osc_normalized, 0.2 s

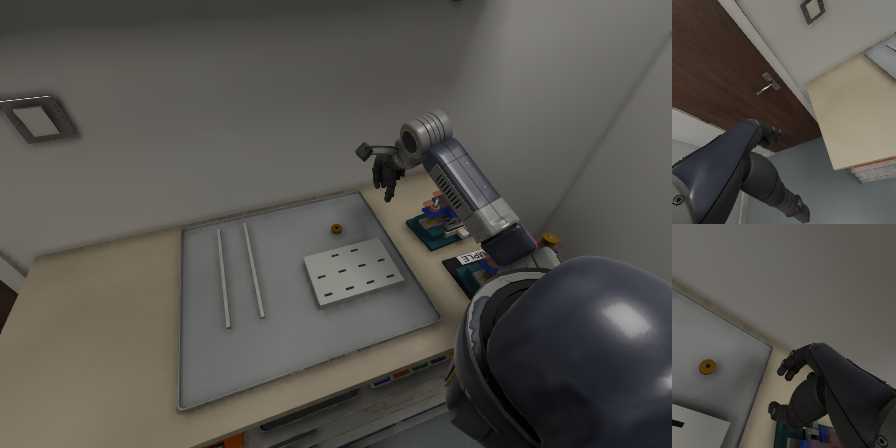R 529 -483 136, 0 -1 -100, 92 -38 0, 38, tips 15 20 124, 24 73 125, 6 74 125, -10 40 66, -22 39 59. L 368 451 346, 0 0 -100, -100 0 0, 96, tips 15 12 123, 21 -106 124, 4 -106 125, -13 -107 122, -28 -104 102. Base. Head -34 44. Camera 100 -46 601, 59 -41 -70, -57 -83 0

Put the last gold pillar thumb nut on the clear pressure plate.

[0.103, 0.197, -0.097, -0.002, 0.002, 0.207, 0.20, 0.000, 0.000, 0.000, 0.000, 0.000, 0.000, 0.000, 0.000, 0.000, 0.000, 0.000, 0.000, 0.000, 0.000, 0.000, 0.000, 0.000, 0.000, 0.000, 0.000, 0.000, -1.00, 0.000, 0.000, 0.000, 0.000, 0.000, 0.000, 0.000, 0.000, 0.000, 0.000, 0.000, 0.000, 0.000, 0.000, 0.000, 0.000, 0.000, 0.000, 0.000, 0.000]
